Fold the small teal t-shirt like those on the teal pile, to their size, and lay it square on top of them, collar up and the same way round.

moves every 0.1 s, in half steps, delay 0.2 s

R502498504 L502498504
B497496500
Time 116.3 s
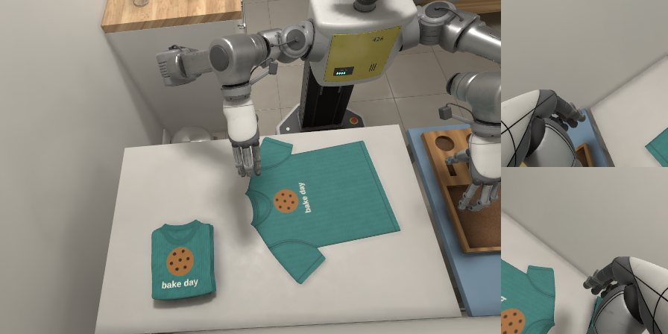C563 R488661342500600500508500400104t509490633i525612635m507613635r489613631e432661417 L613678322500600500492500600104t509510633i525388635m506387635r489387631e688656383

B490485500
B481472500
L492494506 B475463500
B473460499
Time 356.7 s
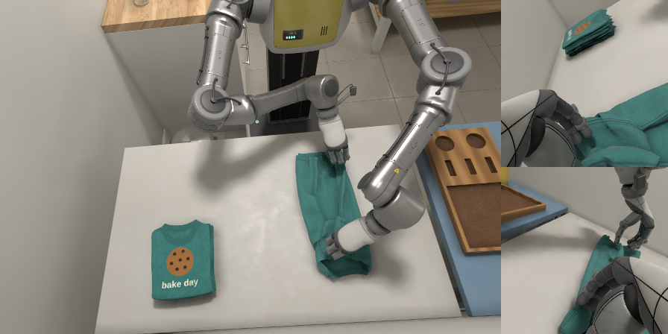C563 R557720372522598502508500400041t514522634i525579635m507579635r489580632e461653373 L549719298505600503590494544041t514478634i525421635m507421635r489421631e608645382

R465466491499488514500 L525464516498486504500
R453468488497484514500 L536464521498482504500
R443468485497482512500 L544466528498480504500
R437472483497480510500e430458520 L546472530498480504500e552454524
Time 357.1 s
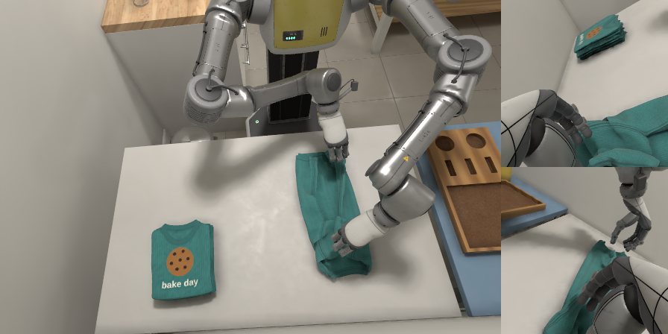C563 R551713370512599502515500401041t514522634i525579635m507579635r489580632e455643373 L553711300502600501585498552041t514478634i525421635m506421635r489421631e619636385

R435476483499480508500 L548478532498482502500e546454526
R433482483499482508500 L547484534500482500500e540456527
R431484482498484506500 L547486538502482500500e534458527
R428484478498484504500 L549486542500482500500
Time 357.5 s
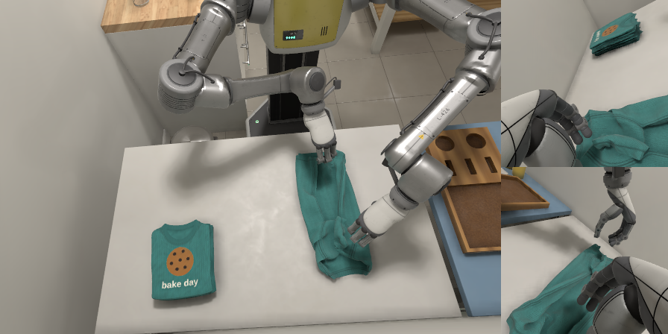C563 R537707366505600501529500404041t514522634i525579635m507579635r489580632e439634379 L563706306500600499577501564041t514478634i525421635m506421635r489421631e630624391

R424486478500482504500 L552488546500480500500
R418486477500482504500 L556488553500480500500
R414488475498484502500e419478562 L560492557502480500500
R414490475498484502500 L559494561502482500500
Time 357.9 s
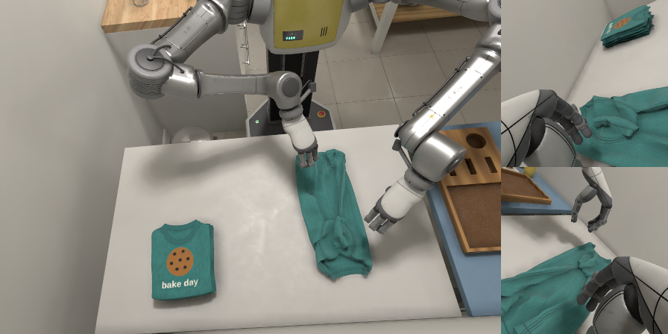C563 R521704361502600501542500409041t514522634i525579635m507579635r489580632e420630390 L575704315500600499566501575041t514478634i525421635m506421635r489421631e638612400

R418492475500484502500 L557496561500482500500
R428496478500486502500 L550500554500484500500
R441496481500490500500 L541500543502488500500
R457498486500494500500 L528498530502492500500
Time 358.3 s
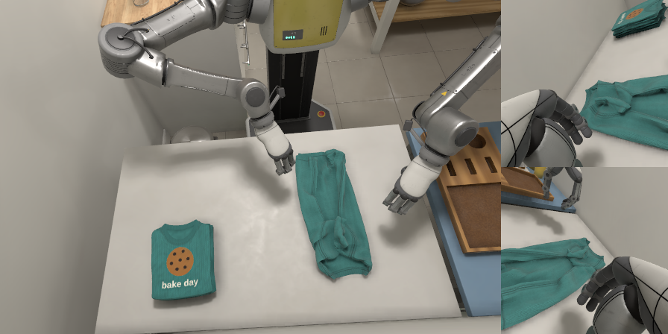C563 R502702355500600500553500415041t514522634i525579635m507579635r489580632e405626404 L587702327500600499555501583041t514478634i525421635m506421635r489421631e653611411

R470498494500496500500 L518500522
R486498497 L509500513500498500500
hold
hold
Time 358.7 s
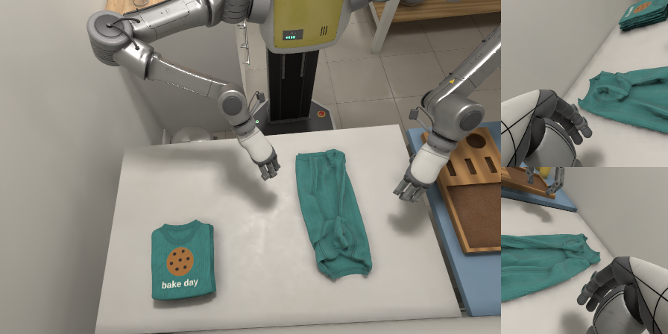C563 R494702353500600500557500418041t514522634i525579635m507579635r489580632e401625409 L593702333500600500551501586041t514478634i525421635m506421635r489421631e657612416

hold
hold
hold
Le498508496
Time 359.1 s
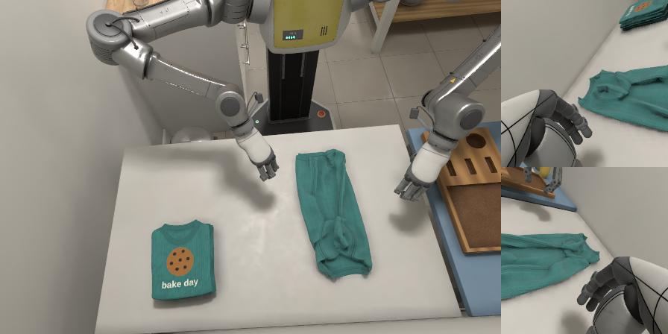C563 R494702352500600500557500418041t514522634i525579635m507579635r489580632e401625409 L593702333500600500550501586041t514478634i525421635m506421635r489421631e658612416

Le512532499
Le524554502
Le526562502
Le522564502
Le520570502
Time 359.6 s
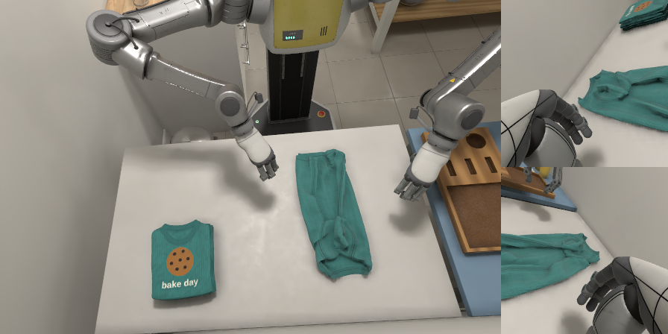C563 R494702352500600500557500418041t514522634i525579635m507579635r489580632e401625409 L593702333500600500550500586041t514478634i525421635m506421635r489421631e662622417

Le516570501
Le516572503
Le508576499
Le504578498
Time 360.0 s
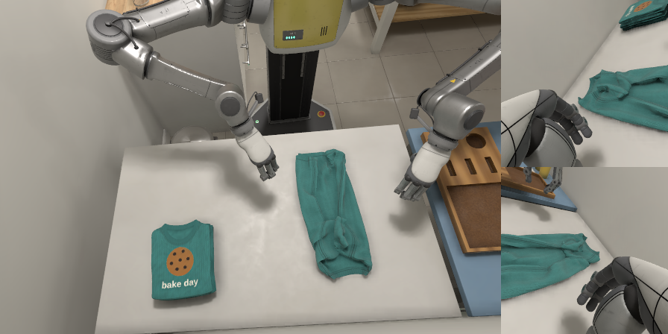C563 R494702352500600500557500418041t514522634i525579635m507579635r489580632e401625409 L593702333500600500550500586041t514478634i525421635m506421635r489421631e666632418

Le500580498
Le496578498
Le490586497
Le484586495
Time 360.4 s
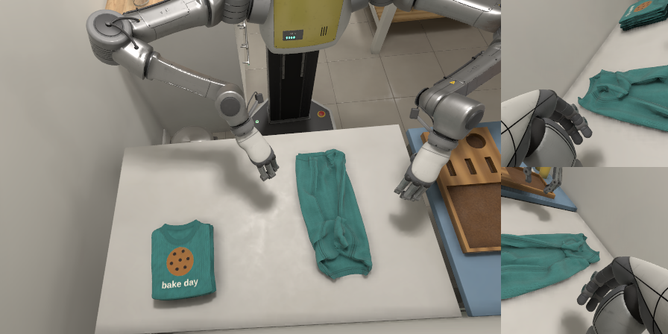C563 R494702352500600500557500418041t514522634i525579635m507579635r489580632e401625409 L593702333500600500550500586041t514478634i525421635m506421635r489421631e668653419

Le478586494
Lt500498500m500501500r500501500e470590494
L494500498500504500500t501495500i500504500m500504500r500505500e473566492
L489502491498508500500t501492500i500507500m500507500r500508500
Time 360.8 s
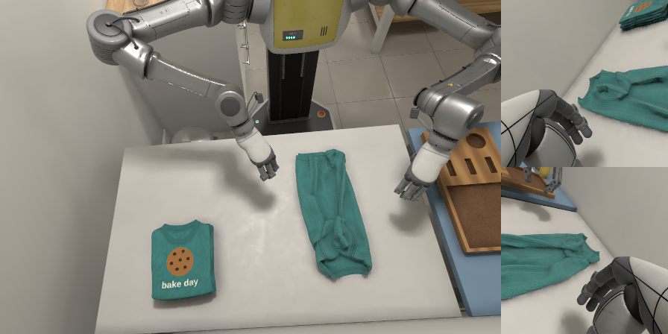C563 R494702352500600500557500418041t514522634i525579635m507579635r489580632e401625409 L593702333499600500550501586041t514478634i525421635m506421635r489421631e664672419

L481502482496512502500t502490500i500510500m500510500r500510500
L474504478496518502500t502490500i500510500m500511500r500510500
L466510469496526504500t502490500i500511500m500511500r500507500
L459514461494530505500t500494498i499504499m500502499r500505500
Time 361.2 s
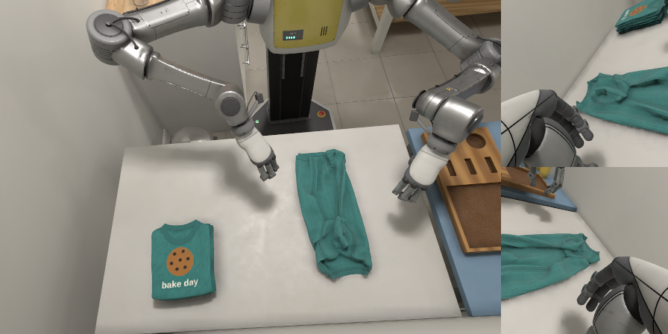C563 R494702352500600500557500418041t514522634i525579635m507579635r489580632e401625409 L590703330498600498556503582022t515468634i525430635m506430635r489430631e660676416

L457518458494532505500t500502500i500501500m500501500r500501500
L455520460494532505500t500501500i500502500m500502500r500503500
L457524462494530505500t500500501
L461524463494530505500t500497501m500502500
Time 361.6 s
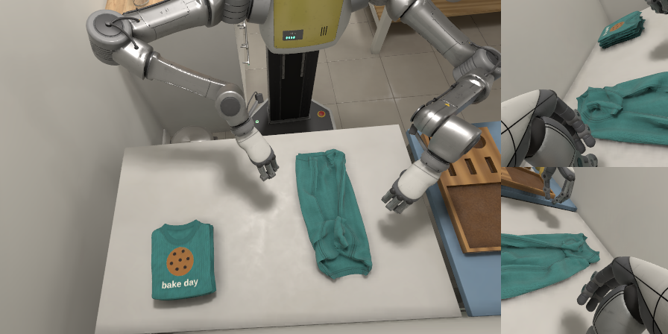C563 R494702352500600500557500418041t514522634i525579635m507579635r489580632e401625409 L581707321494600496574507567011t516463633i525436635m507436635r489436631e652678408

L463526467493528507500t500497499i499502499
L464528469495526508500t502481493i498511496m500506498
L468534471496524506500t500499500i500499500m500499500
L472538474496522506500t500492498i500502499m500502499
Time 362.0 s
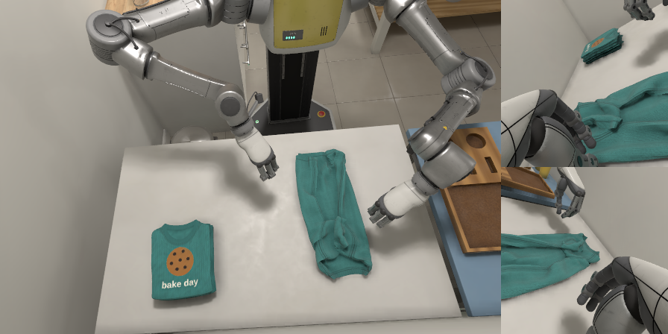C563 R494702352500600500557500418041t514522634i525579635m507579635r489580632e401625409 L573712314489599494585513551006t517461634i525439635m506439635r489439631e644679403

L474540476496520506500t500496499i500502500
L474540478498518506500t500491497i499505499m500503499
L471532486498516504500t499507502i500498501m500498501
L469518489498512502500
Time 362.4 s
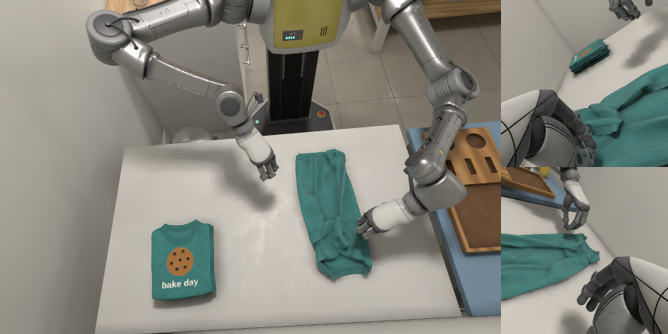C563 R494702352500600500557500418041t514522634i525579635m507579635r489580632e401625409 L565722306482598494593519533000t518453632i524442634m507442634r489439631e629682395

L466508493498506500500t499506502
L466502497500504498500
L466500497
L464498497
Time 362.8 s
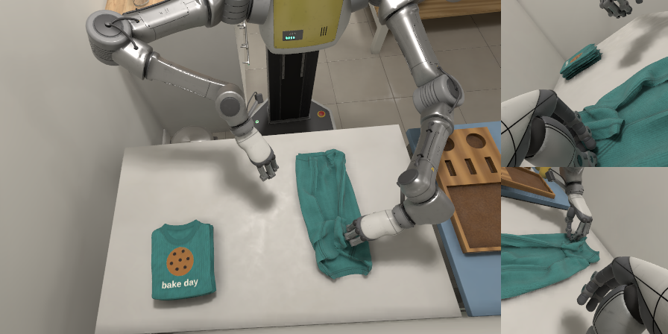C563 R494702352500600500557500418041t514522634i525579635m507579635r489580632e401625409 L559726304480598495594520526003t517459634i524440635m507440635r489439631e622682392

L464498499
L464498499
L464498499
L464498499
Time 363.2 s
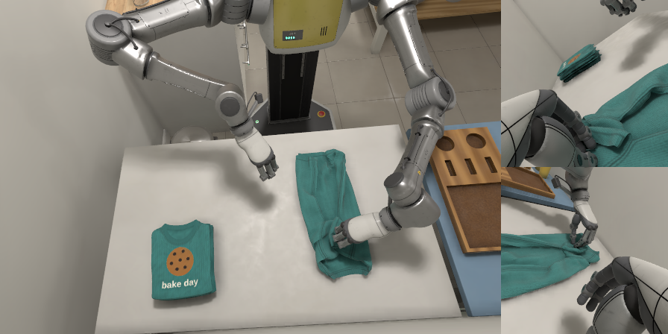C563 R494702352500600500557500418041t514522634i525579635m507579635r489580632e401625409 L549727303481598496595519525004t517460634i524440635m507440635r489439631e614681390

L466498499
L470498500
L472498500
L474496500
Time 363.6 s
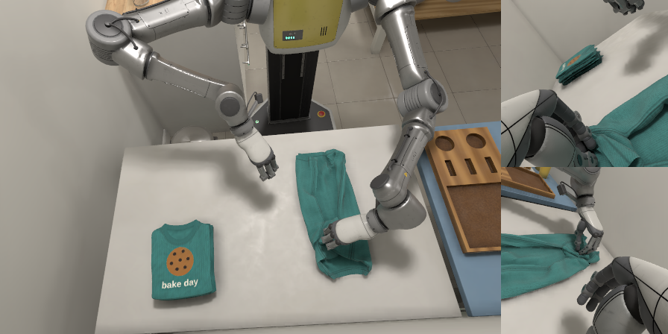C563 R494702352500600500557500418041t514522634i525579635m507579635r489580632e401625409 L541727302481598496595519525004t517460634i524440635m507440635r489439631e608680388

L476492502
L480488502
L484478503498498502500e495486494
L486464505500494502500e502484494
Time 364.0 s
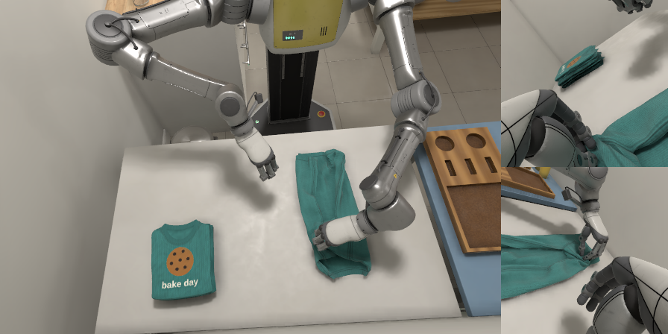C563 R494702352500600500557500418041t514522634i525579635m507579635r489580632e401625409 L536726301481598496595519525004t517460634i524440635m507440635r489439631e605680387

L493458507500492500500
L501460510500492500500
L517462517500486498500
L532460527500478496500
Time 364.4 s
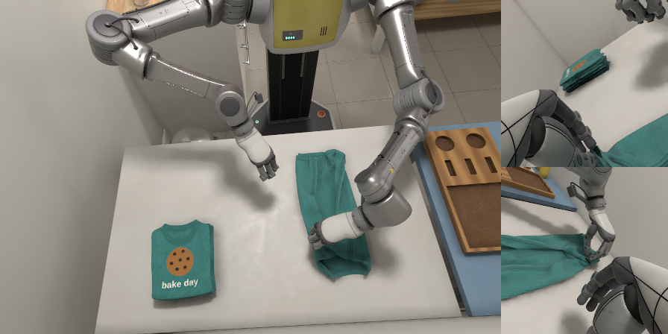C563 R494702352501600500557500418041t514522634i525579635m507579635r489580632e401625409 L533719302481598495594519529004t517460634i524440635m507440635r489439631e608677387

L545460538502474494500
R502498504 L555462545505470492500
L558466549505466492500
L558474553506466495500
